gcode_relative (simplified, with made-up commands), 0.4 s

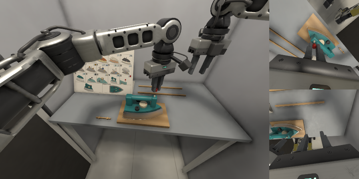R 499 -225 243, 0 0 -100, 15 -99 0, 40. L 444 -58 181, 0 0 -100, -50 87 0, 14. Base. Camera 126 8 416, 79 7 -61, 9 -100 0

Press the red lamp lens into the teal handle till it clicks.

T2 G91 G1 X0.6 Y1.2 Z-21.5 A0.0 B0.0 C0.0 S9.7
